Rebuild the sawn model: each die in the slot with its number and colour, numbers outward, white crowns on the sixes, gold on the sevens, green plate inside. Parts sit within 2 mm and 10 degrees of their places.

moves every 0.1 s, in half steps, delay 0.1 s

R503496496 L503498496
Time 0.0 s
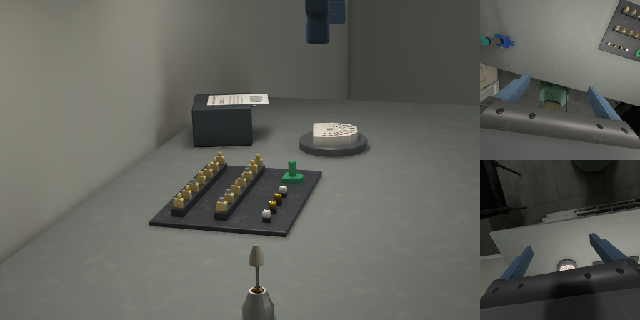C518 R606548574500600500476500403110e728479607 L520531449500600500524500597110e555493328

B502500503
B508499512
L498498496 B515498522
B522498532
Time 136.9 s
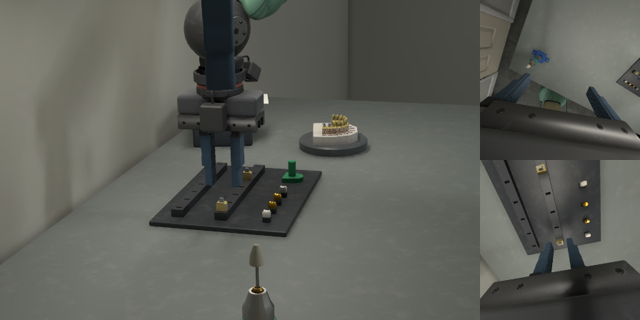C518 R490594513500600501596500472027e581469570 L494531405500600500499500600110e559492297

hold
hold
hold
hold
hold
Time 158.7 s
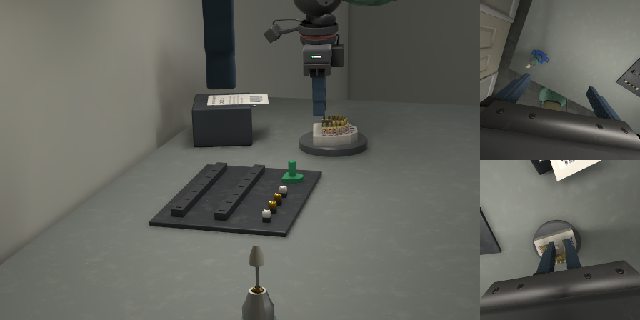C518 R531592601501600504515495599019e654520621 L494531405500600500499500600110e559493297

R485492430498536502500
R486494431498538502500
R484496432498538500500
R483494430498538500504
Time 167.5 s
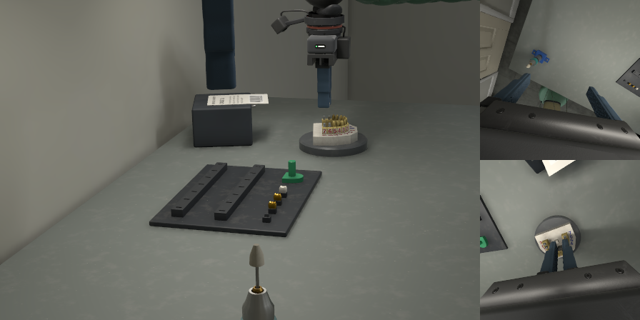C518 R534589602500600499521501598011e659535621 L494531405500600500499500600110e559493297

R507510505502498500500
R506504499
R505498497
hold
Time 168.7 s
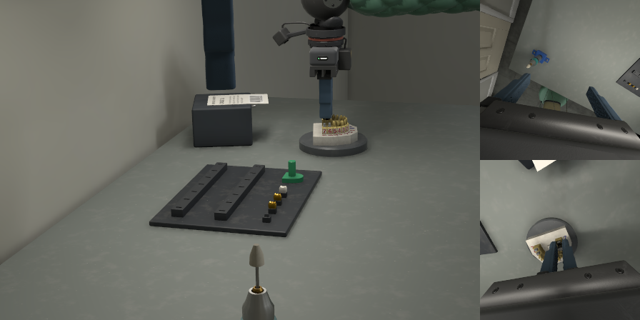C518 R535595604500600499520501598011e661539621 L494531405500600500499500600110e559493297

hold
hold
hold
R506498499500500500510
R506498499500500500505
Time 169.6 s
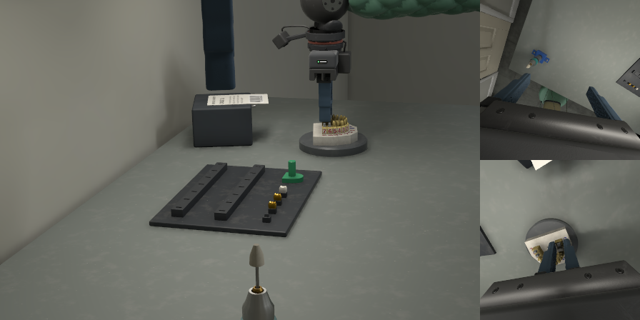C518 R535596604500600499520501598016e661539621 L494531405500600500499500600110e559493297

R505474493
R500470480500504500500
R494470462500512500505
R489476449500524500500
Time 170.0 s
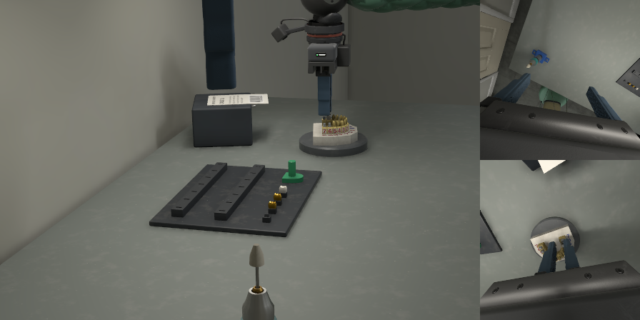C518 R534593602500600499521501598016e660536621 L494531405500600500499500600110e559493297

R488488443500532500508e453374491
R488494441500536500500
R488496443500538500503
R486494444500538502500
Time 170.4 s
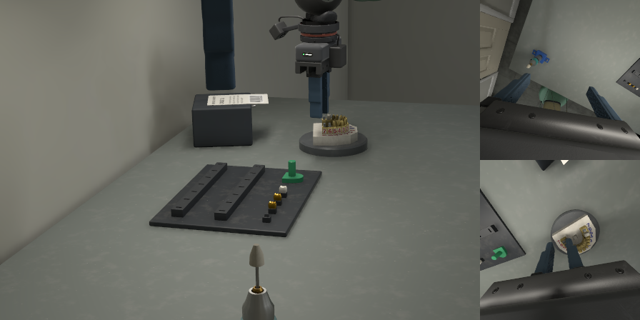C518 R530590589500600500545500589027e653516620 L494531405500600500499500600110e559492297

R486496442500538502500
R486496444500538500500
R486494444498538500500
R486494442498538500500
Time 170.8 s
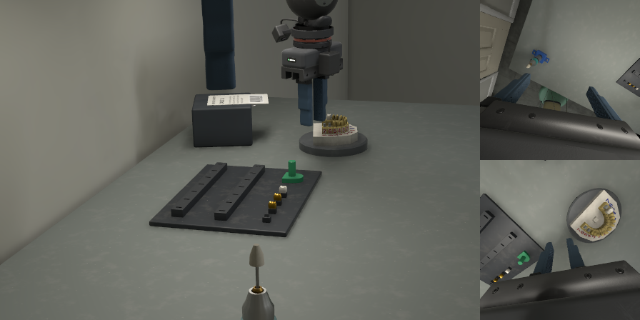C518 R526590577500600500569500573027e643501617 L494531405500600500499500600110e559492297

R486496444500538500500
R484496444500538500500
R484494442500538502500
R486494442500538502500
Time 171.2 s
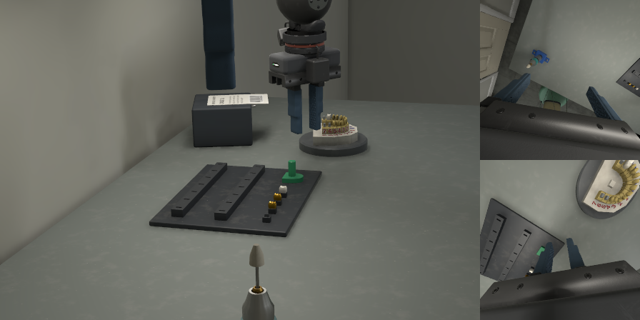C518 R522590564500600500587500550027e633491611 L494531405500600500499500600110e559492297

R486496444500538500500
R484496442498538500500
R484496442498538500500
R486496444500538500500
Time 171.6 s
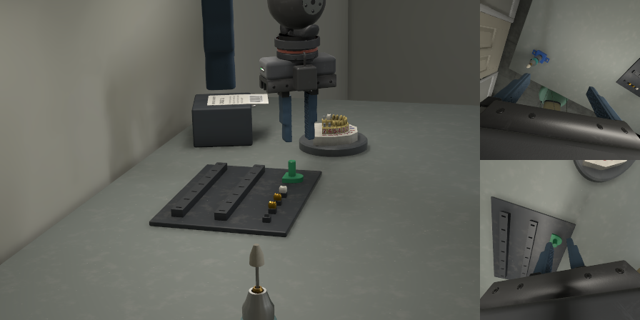C518 R518590552500600500597500523027e623483605 L494531405500600500499500600110e559492297

R486496442500538500500
R484498444500536502500
R485498446500536502500
R487502449500534500500
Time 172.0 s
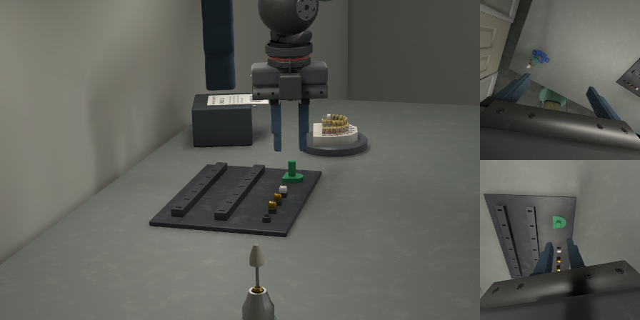C518 R514590540500600501600501495027e613475598 L494531405500600500499500600110e559492297

R488504453498530500500
R490508461498522500500
R493514469500516500500
R496516480
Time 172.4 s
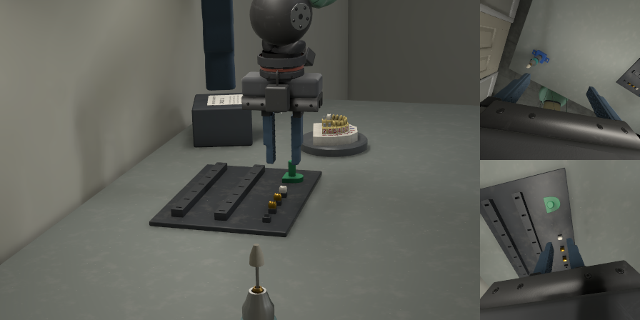C518 R511593531500600500597500474027e604472591 L494531405500600500499500600110e559492297

R500514492
hold
R504498499
hold
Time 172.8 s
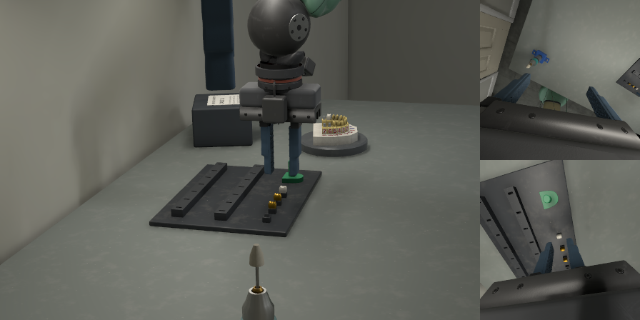C518 R511596529500600500596500472027e601472589 L494531405500600500499500600110e559492297

hold
R502508498500502500500
R502522498500502500493
R502528500
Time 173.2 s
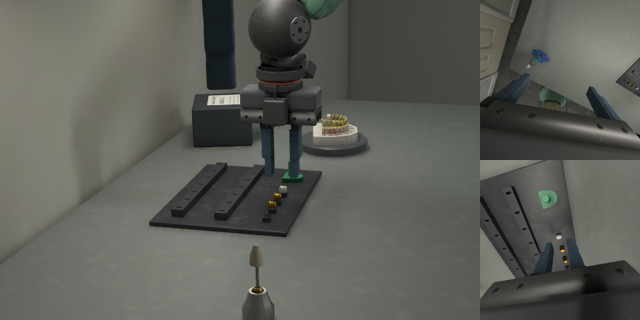C518 R511596529500600500596500472027e600472589 L494531405500600500499500600110e559492297

R502524500
R502514498
R502508498
hold
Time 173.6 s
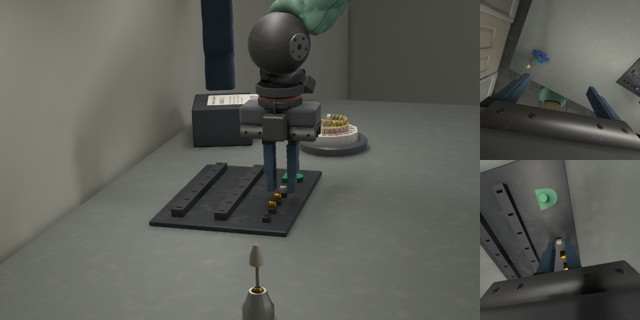C518 R511602529500600500596500472020e598474588 L494531405500600500499500600110e559492297

hold
R502496500500500500480
hold
hold
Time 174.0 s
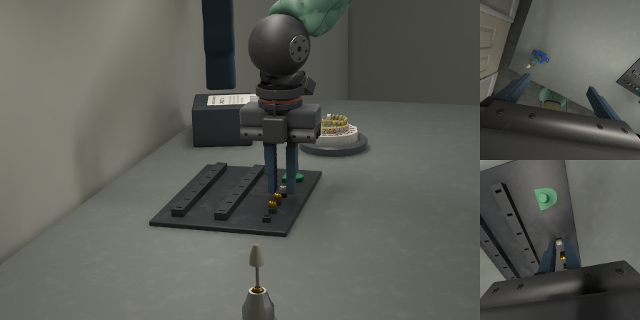C518 R511603529500600500596500472017e597474588 L494531405500600500499500600110e559492297

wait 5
R504494497
R504490497
R502486500
R502482500
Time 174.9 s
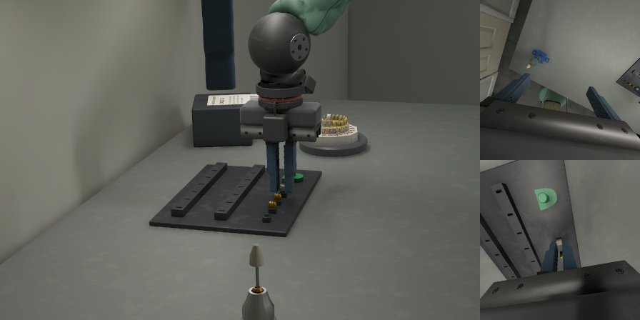C518 R511602529500600500596500472011e598474588 L494531405500600500499500600110e559492297

R502472498
R504462499500502500500
R506448509500512500500
R511442522500522500500
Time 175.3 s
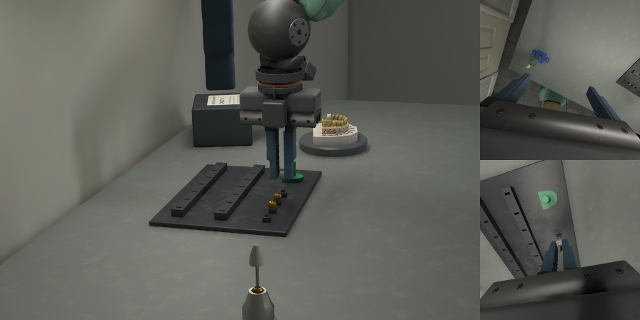C518 R511596529500600500595500470011e600472589 L494531405500600500499500600110e559492297

R518448539500530500500
R524466554502536500500
R523480563502538500500
R524490566500538500500e532504518
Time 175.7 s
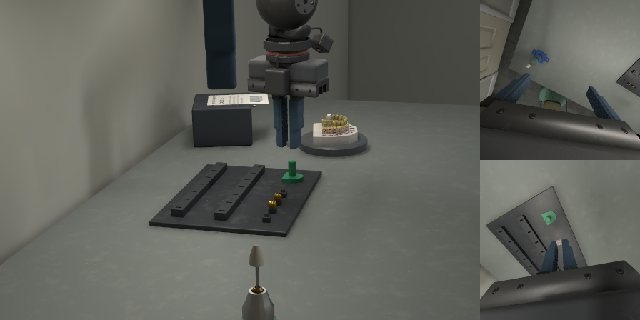C518 R515587539500600500586500448011e610470594 L495531405500600500499500600110e559492297

R526494564500538500500e530506516
R528494564502538500500
R528496564502538500500
R526498566502538500500
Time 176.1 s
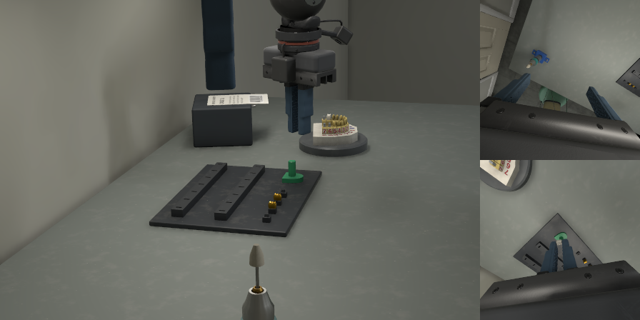C518 R520587554500600500567500426011e622471600 L494531405500600500499500600110e559492297

R526496566500538500500
R528496566500538500500
R528496566502538500500
R526496564502536500500e520504508
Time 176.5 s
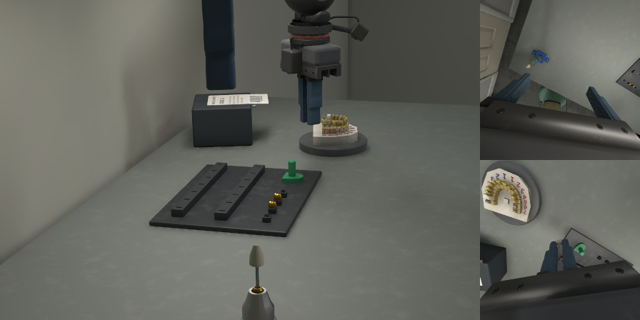C518 R525587568500600499544500410011e633475605 L494531405500600500499500600110e559493297

R526496566500538500500e520506508
R527498562500536500500
R526500558502534498500
R523504550502530498500
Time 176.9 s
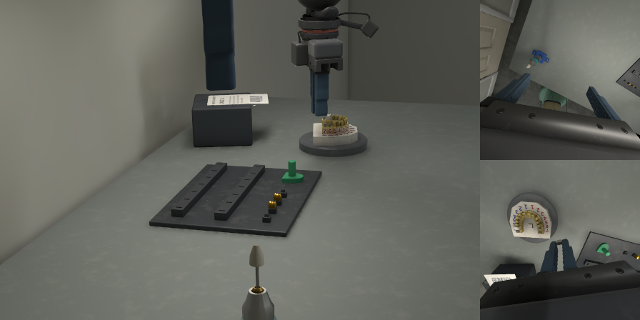C518 R529587581499600499521499402011e642477608 L494531405500600500499500600110e559493297

R517510541502522500500
R515514532500514500500
R510514518500508500500
R505510505
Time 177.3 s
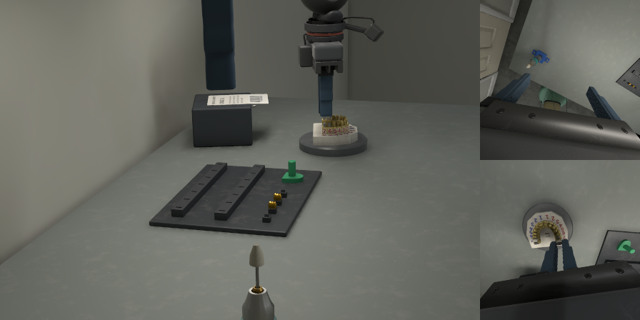C518 R533590591500600499502499400011e646478610 L494531405500600500499500600110e559493297

R504504499
hold
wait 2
R504498499
R504502499
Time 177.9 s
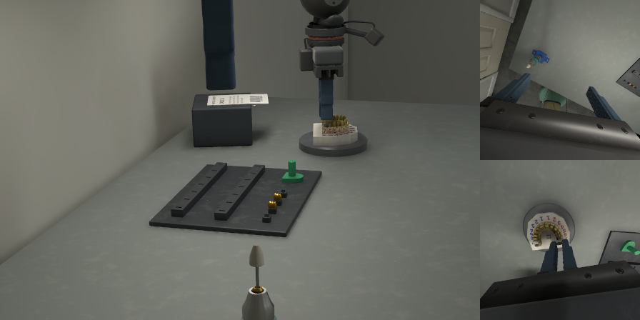C518 R533592591500600500502500400011e646479610 L494531405500600500499500600110e559493297

R502504500
R502506498502502502500
R504508497
R504508497e479506498
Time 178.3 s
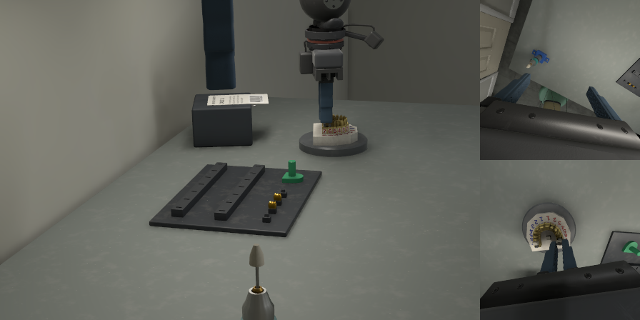C518 R533594591500600500501500400011e645480610 L494531405500600500499500600110e559493297

R504506499e479508498
Re482508500
R504500499
hold
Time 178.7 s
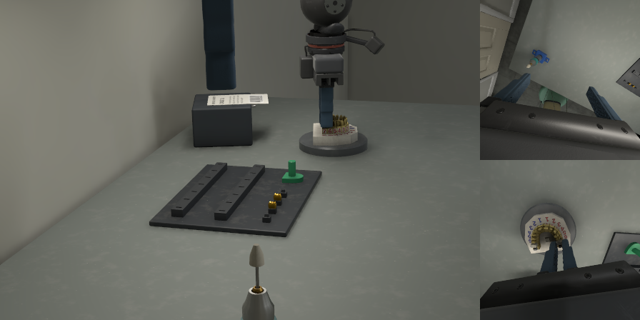C518 R533595591500600500501501400011e645480610 L494531405500600500499500600110e559493297

hold
R504496499
hold
hold
hold
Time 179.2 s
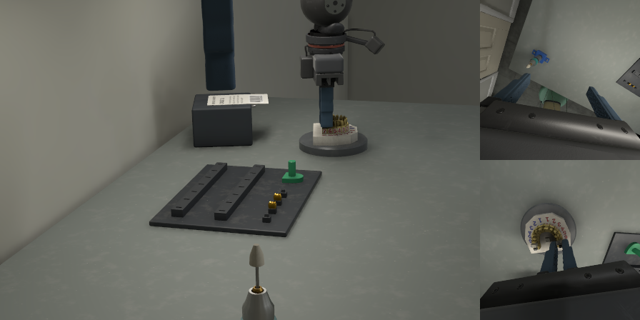C518 R533595591500600500501500400011e645480610 L494531405500600500499500600110e559493297

hold
hold
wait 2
R504496497500500500510
R504496497500500500505
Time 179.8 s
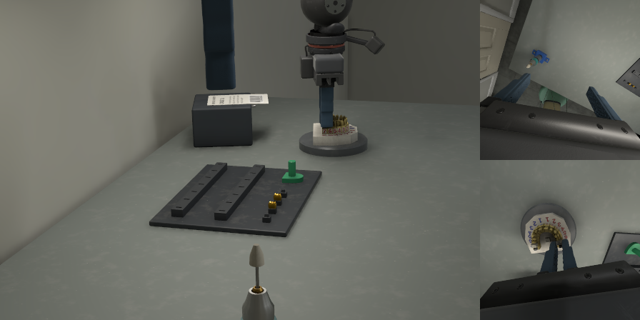C518 R533595591500600500501500400011e645480610 L494531405500600500499500600110e559492297

hold
hold
hold
R502490500
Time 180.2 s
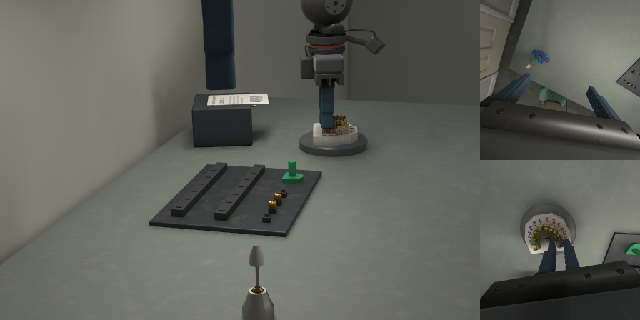C518 R534595591500600500501500400016e645480610 L494531405500600500499500600110e559492297

R502484500
R500476488500498500500
R494470471500494500505
R486474452500484500500
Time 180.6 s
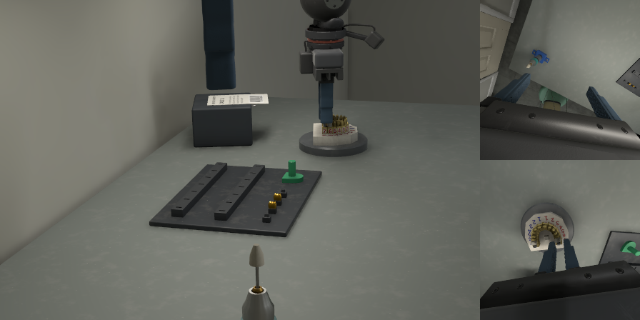C518 R533592590500600500502500400016e645479610 L494531405500600500499500600110e559492297

R480484435500472500509
R476492425500466500500e439494482
R476496425500464500503e434490479
R478496423500464500500e434490477
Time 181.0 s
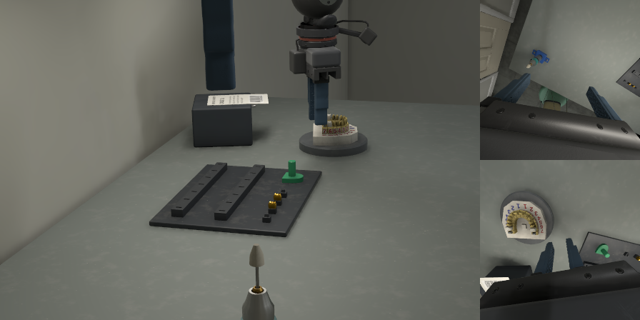C518 R528590576500600500523500403028e639477608 L494531405500600500499500600110e559493297

R478496425500464500500e434490475
R478496423498462500500e431490472
R476496425498464502500
R478496425500464502500
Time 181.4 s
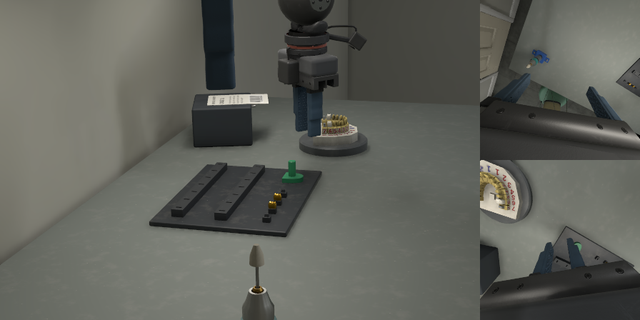C518 R522590560500600500549500413028e627474603 L494531405500600500499500600110e559492297

R478496423500464500500
R476494425498464500500
R477494427498464500500
R476496425500462500500
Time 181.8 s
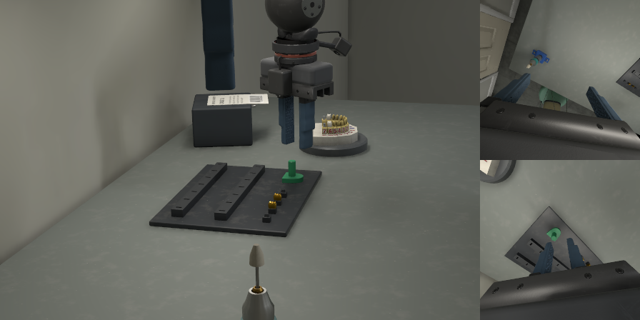C518 R517590544500600500571500429028e616471597 L494531405500600500499500600110e559492297

R476496423500462500500
R476496425500464502500
R479498427498466502500
R480502433498468500500
